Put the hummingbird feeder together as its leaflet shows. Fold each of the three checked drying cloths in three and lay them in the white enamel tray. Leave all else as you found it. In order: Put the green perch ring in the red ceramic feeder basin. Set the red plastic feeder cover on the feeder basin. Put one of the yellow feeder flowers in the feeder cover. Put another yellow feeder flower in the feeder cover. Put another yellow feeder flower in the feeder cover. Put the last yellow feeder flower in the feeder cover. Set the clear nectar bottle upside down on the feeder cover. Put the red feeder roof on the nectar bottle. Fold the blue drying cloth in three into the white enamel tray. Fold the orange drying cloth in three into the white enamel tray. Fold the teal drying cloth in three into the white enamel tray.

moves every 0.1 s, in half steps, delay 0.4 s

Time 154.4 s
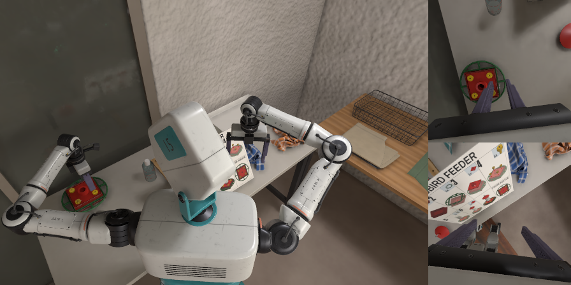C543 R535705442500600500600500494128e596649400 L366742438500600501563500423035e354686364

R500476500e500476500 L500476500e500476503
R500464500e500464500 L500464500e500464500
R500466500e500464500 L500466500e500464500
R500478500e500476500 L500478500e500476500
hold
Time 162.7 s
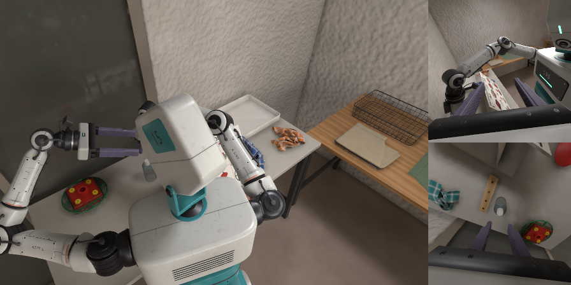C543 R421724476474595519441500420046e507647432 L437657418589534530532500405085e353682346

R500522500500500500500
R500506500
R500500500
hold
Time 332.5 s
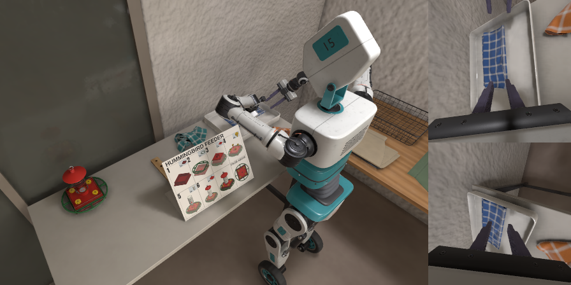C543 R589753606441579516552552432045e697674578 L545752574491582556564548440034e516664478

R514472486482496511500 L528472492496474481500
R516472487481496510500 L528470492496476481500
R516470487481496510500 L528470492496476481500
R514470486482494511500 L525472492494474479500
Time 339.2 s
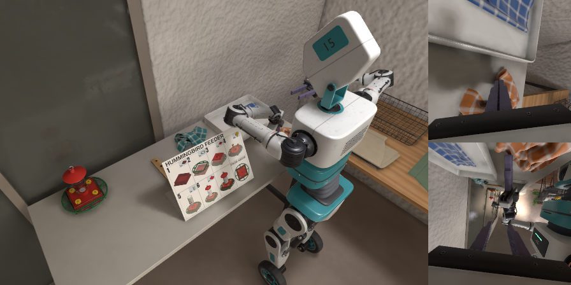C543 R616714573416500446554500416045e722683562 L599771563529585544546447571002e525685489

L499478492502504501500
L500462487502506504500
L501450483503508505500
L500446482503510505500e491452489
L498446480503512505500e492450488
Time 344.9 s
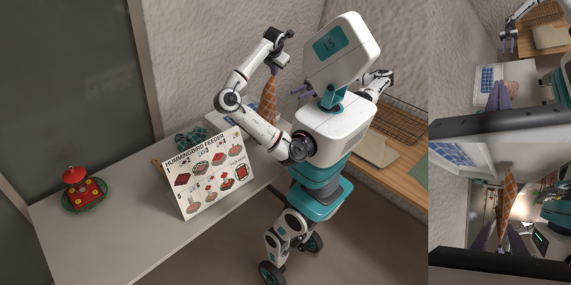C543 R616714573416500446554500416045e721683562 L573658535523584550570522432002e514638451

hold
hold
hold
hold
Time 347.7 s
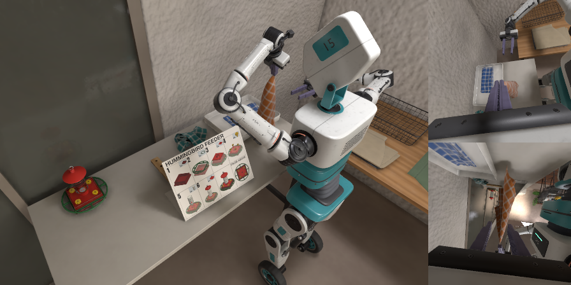C543 R616714573416500446554500416045e721683562 L573658535523584550570522432002e514638451

hold
hold
hold
hold
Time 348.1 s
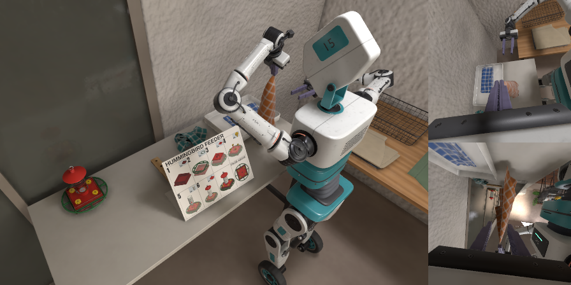C543 R616714573416500446554500416045e721683562 L573658535523584550570522432002e514638451

hold
hold
hold
hold
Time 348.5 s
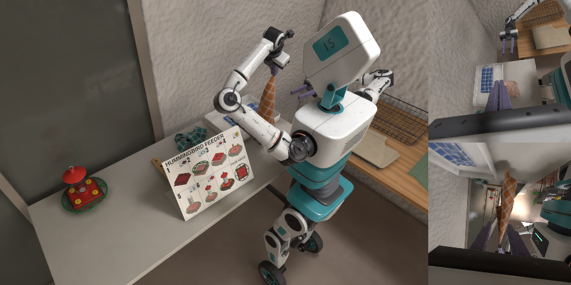C543 R616714573416500446554500416045e721683562 L573658535523584550570522432002e514638451

hold
hold
hold
hold
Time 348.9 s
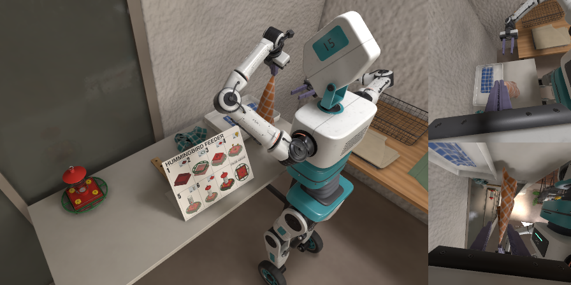C543 R616714573416500446554500416045e721683562 L573658535523584550570522432002e514638451

hold
hold
hold
L500500500502506504500
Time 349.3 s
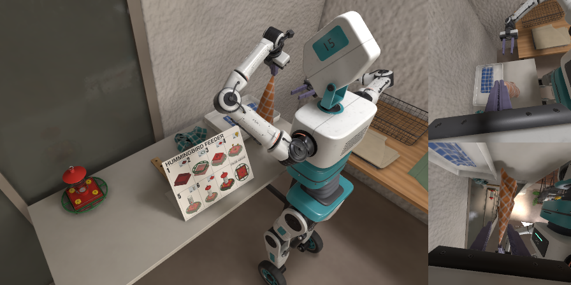C543 R616714573416500446554500416045e721683562 L573658535523584550570522432002e514638451

L499500502504512508500
L500498503502514510500
L500498503502516510500
L500498503502516513500
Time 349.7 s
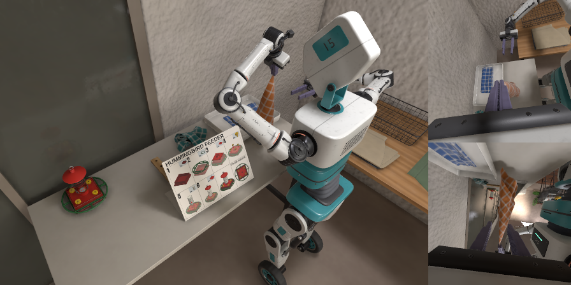C543 R616714573416500446554500416045e721683562 L573658535523584550570522432002e514638451

L499500502504516514500e504494501
L499498502504518514500
L499498502502518513500
L500500503502520513500
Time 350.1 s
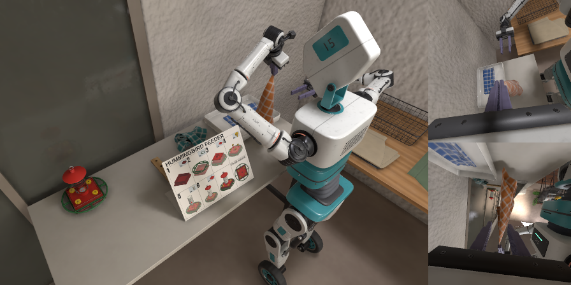C543 R616714573416500446554500416045e721683562 L572658535522584549560528425002e514638453

L499498504504520514500
L497498503504520514500
L499498502506522515500
L500500503504524517500
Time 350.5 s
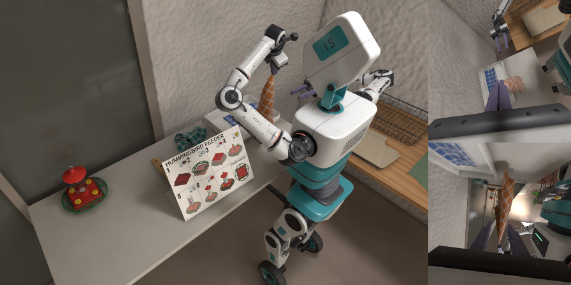C543 R616714573416500446554500416045e721683562 L572657536520585548546536419002e515637454

L500500503503524515500
L500498503503524515500
L497498503504524517500
L497498503503526518500
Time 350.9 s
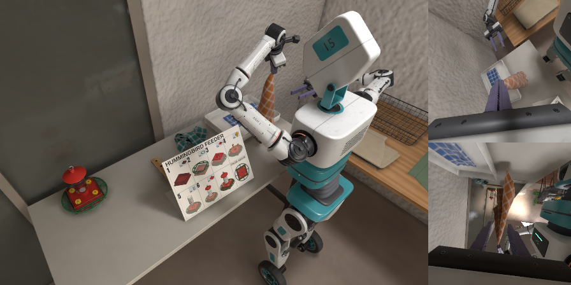C543 R616714573416500446554500416045e721683562 L572657536519585548528543414002e516638456

L499498502503526518500
L500498503503526518500
L499498504503528518500
L499498504503528518500
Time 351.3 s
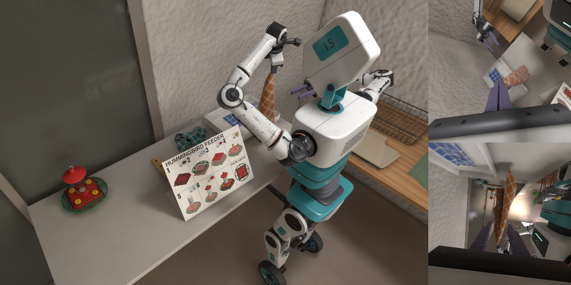C543 R616714573416500446554500416045e721683562 L572657537517586547506547412002e517638458

L499498504503528518500
L497498503503528518500
L497498503503528518500
L500498503503528518500
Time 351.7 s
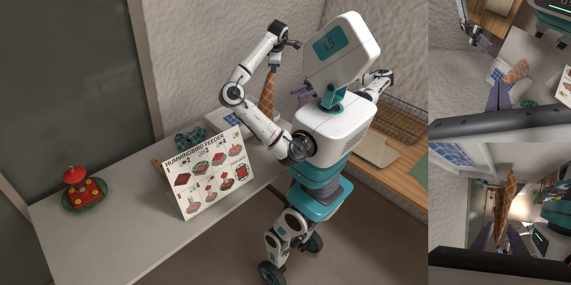C543 R616714573416500446554500416045e721683562 L571656538514588546481548414002e518638460

L500498503503528518500
L497498503501528517500
L497500503501528517500
L499500504501530517500e506494505
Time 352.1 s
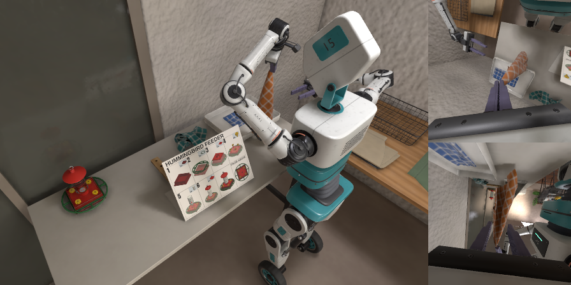C543 R616714573416500446554500416045e721683562 L571656539512588545457546422002e519638462

L500498503501530517500
L499498502501528517500
L497498503503528518500
L499498504501528517500
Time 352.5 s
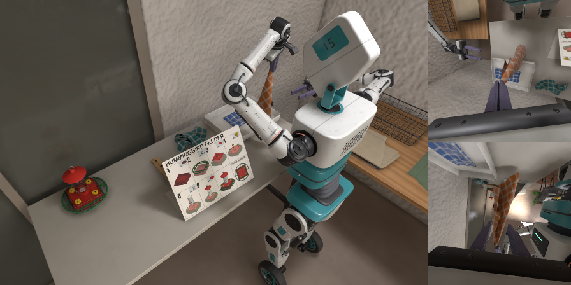C543 R616714573416500446554500416045e721683562 L571656539510589544435540435002e521638465

L500498503500526516500
L499498504500526516500
L497498503501526517500
L499498502500526516500e507490498
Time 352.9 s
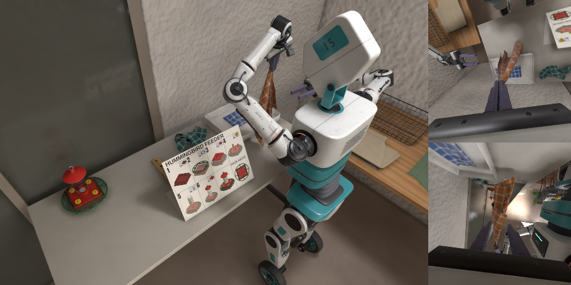C543 R616714573416500446554500416045e721683562 L571655540508590543418531452002e522637466

L500498503500526516500e508484491
L500498503501524514500
L500500503500524513500
L497498503500522513500
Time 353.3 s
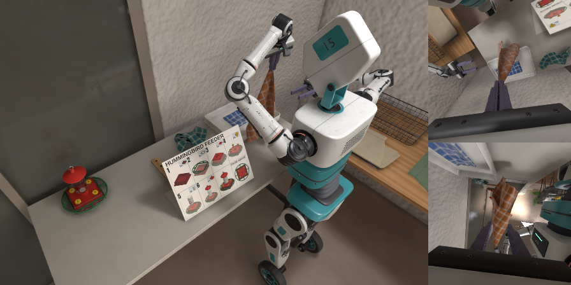C543 R616714573416500446554500416045e721683562 L570655541506591542407520469002e523637468

L497498503500522513500
L499498502500522513500
L499500502499520510500
L500500503499518510500
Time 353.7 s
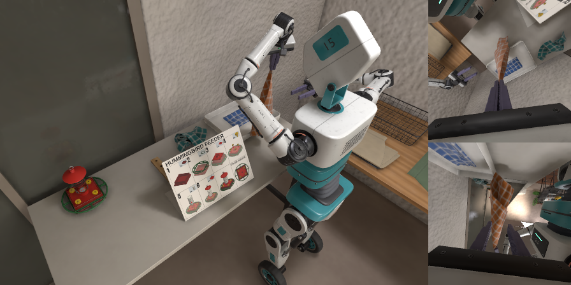C543 R616714573416500446554500416045e721683562 L570655541504591541401510487002e525635467

L500498503499518510500
L500498503499518510500
L499498502499516510500
L499500502501516508500
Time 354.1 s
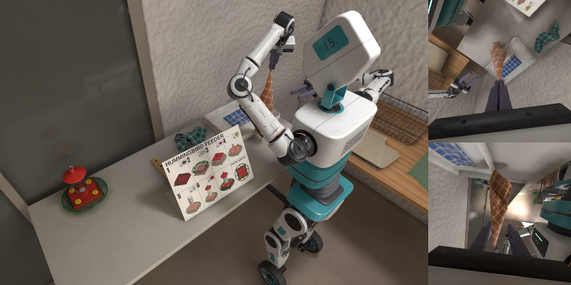C543 R616714573416500446554500416045e721683562 L570655542503592540400502503002e526635469

L499498502499514507500
L500500500499508504500
hold
L500500500
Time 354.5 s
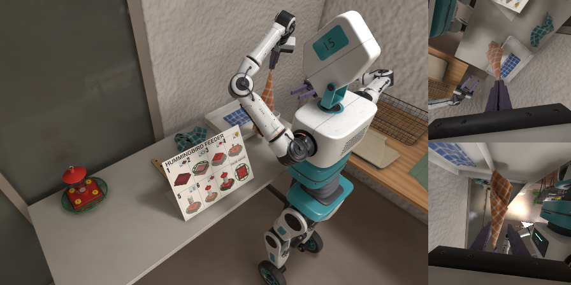C543 R616714573416500446554500416045e721683562 L570654542501592539401494516002e527634470

hold
hold
hold
hold
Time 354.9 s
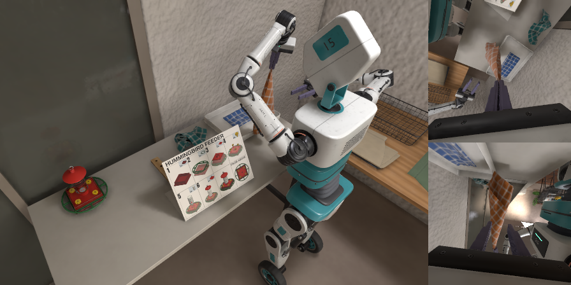C543 R616714573416500446554500416045e721683562 L570654542500592539403492521002e527635470

hold
hold
hold
hold
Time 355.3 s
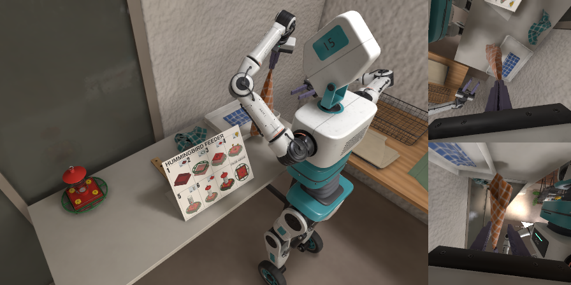C543 R616714573416500446554500416045e721683562 L570654542500592539403492521002e527635470

hold
hold
hold
hold
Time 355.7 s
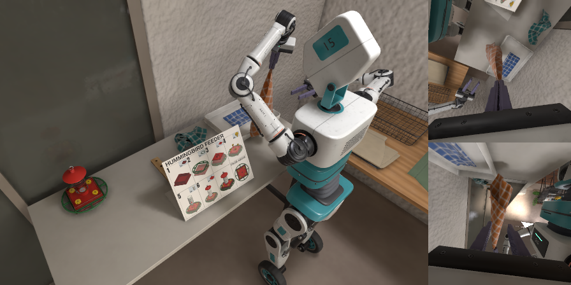C543 R616714573416500446554500416045e721683562 L570654542500592539403492521002e527635470

hold
hold
hold
hold
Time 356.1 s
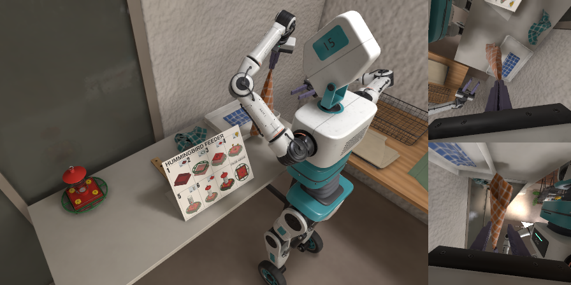C543 R616714573416500446554500416045e721683562 L570654542500592539403492521002e527635470

hold
hold
hold
hold
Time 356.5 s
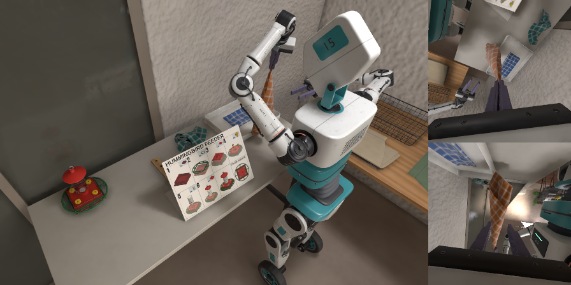C543 R616714573416500446554500416045e721683562 L570654542500592539403492521002e527635470

hold
hold
hold
hold
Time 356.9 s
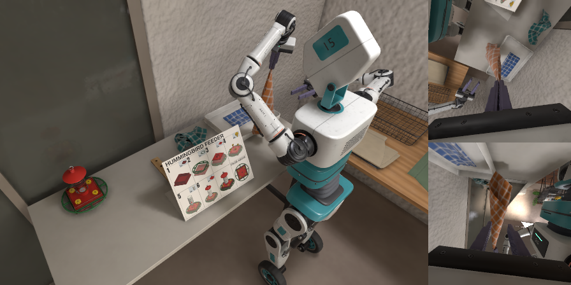C543 R616714573416500446554500416045e721683562 L570654542500592539403492521002e527635470

L500500500500498497500
L501500498500496494500
L501500498496494492500
L503500497496492489500
L503502497496490486500
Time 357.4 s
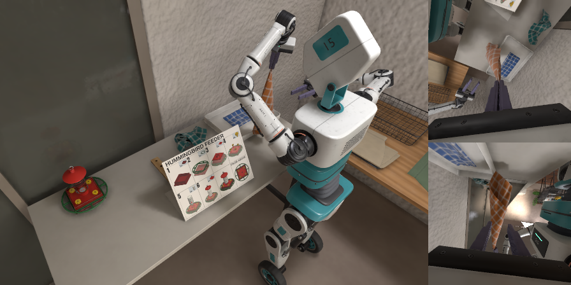C543 R616714573416500446554500416045e721683562 L570654542501592539402492521002e527635470

L503502497496490486500
L501500496498490487500
L503500497498490487500
L503500497495490488500
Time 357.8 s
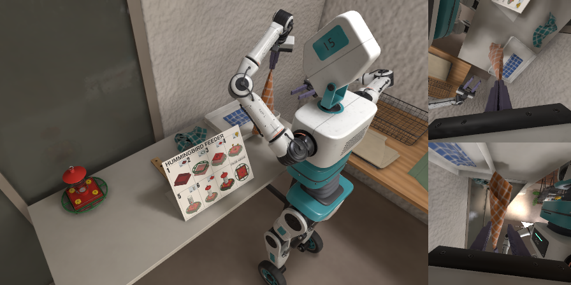C543 R616714573416500446554500416045e721683562 L570654542505593537401499515002e527635470

L503500497495490488500
L503500497496490486500
L501500496498490487500
L500500497498490487500
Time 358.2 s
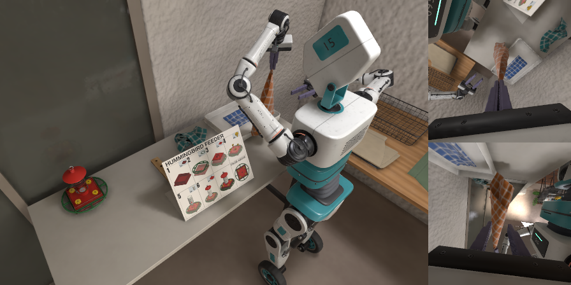C543 R616714573416500446554500416045e721683562 L571654541511593535401509507002e525637470

L503500497496490486500
L504500498496490486500
L503500497496490486500e494502492
L503500497496490486500
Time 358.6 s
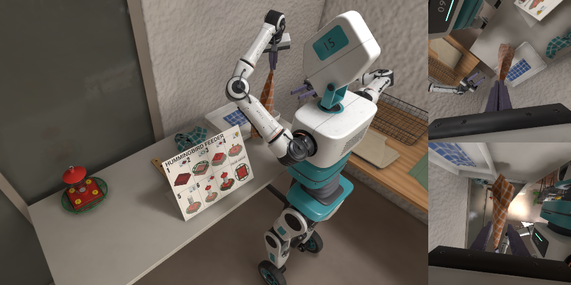C543 R616714573416500446554500416045e721683562 L571654540517592534402519499002e524638470

L501498498498488487500
L501500498498490487500
L503500497496490486500
L503500497496490486500
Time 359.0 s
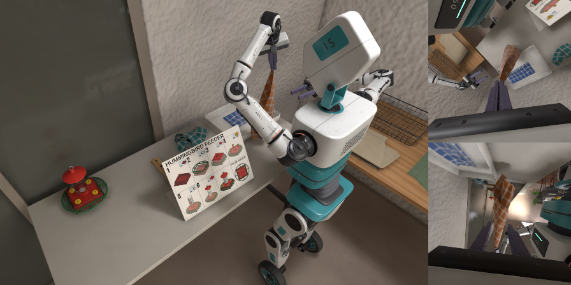C543 R616714573416500446554500416045e721683562 L572655540524591532405529491002e522639469

L503498497496490489500
L503498497496490489500
L501500498496490486500
L501500498496490486500
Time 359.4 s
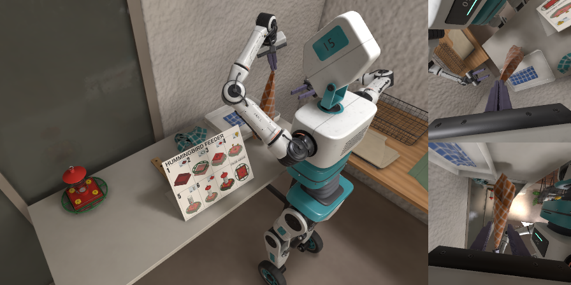C543 R616714573416500446554500416045e721683562 L572654539531589532409538482002e520641468

L501500498496490486500
L504500498498492490500
L501500498498494493500
hold
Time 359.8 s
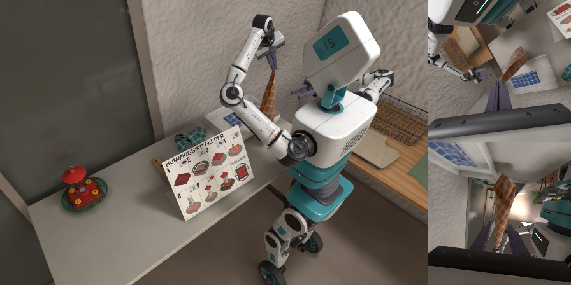C543 R616714573416500446554500416045e721683562 L572654539537587532415545475002e518642467

L500500500
hold
hold
hold
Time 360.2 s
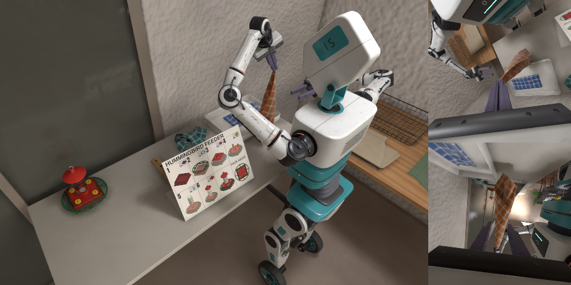C543 R616714573416500446554500416045e721683562 L573654538540585533419550469002e517644466

hold
hold
hold
hold
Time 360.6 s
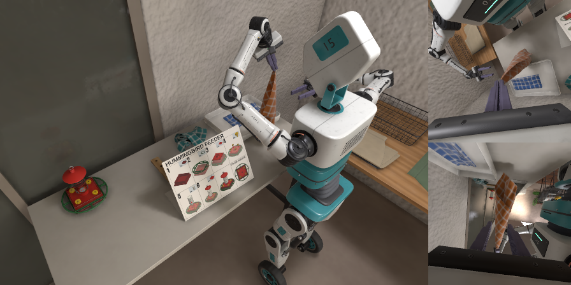C543 R616714573416500446554500416045e721683562 L573654538541585533419550469002e517644466

hold
hold
hold
hold
hold
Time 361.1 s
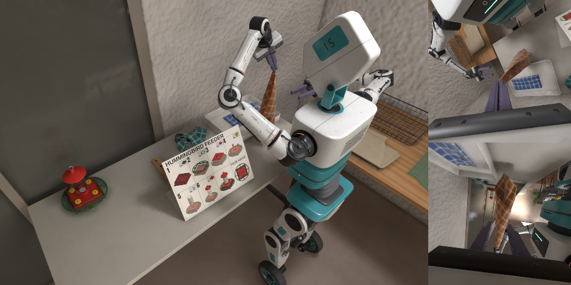C543 R616714573416500446554500416045e721683562 L573654538541585533419550469002e517644466

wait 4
L500500500500498500500
L500500500498494499500
L500500500495492496500
L500500500495490496500
L500500500494488498500
L500498497493484496500
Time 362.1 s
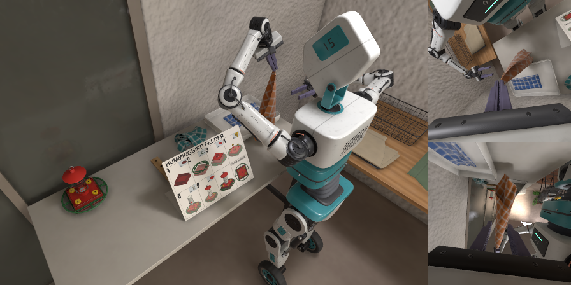C543 R616714573416500446554500416045e721683562 L573654538540585533420550468002e517644466

L500498497493484496500
L500500500494484495500
L500502500492482494500
L498500499491480495500
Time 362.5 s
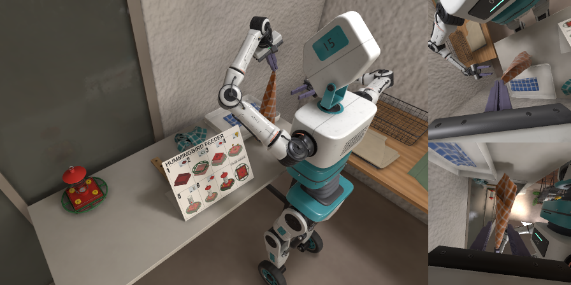C543 R616714573416500446554500416045e721683562 L573654538540586533424550459002e517643465

L498500499491480495500
L501500498491480495500
L500500500490478494500
L500500500490476494500
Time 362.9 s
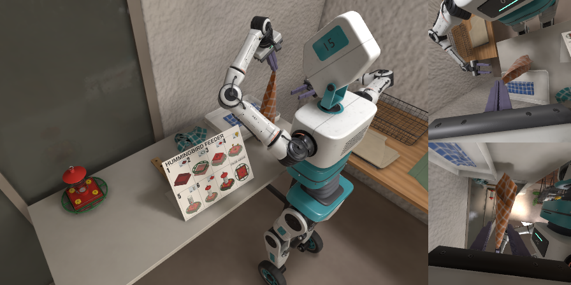C543 R616714573416500446554500416045e721683562 L573654538539586533432551447002e517643465

L501500498490476494500
L501500498490476494500
L501500498491474492500
L498500499491472492500
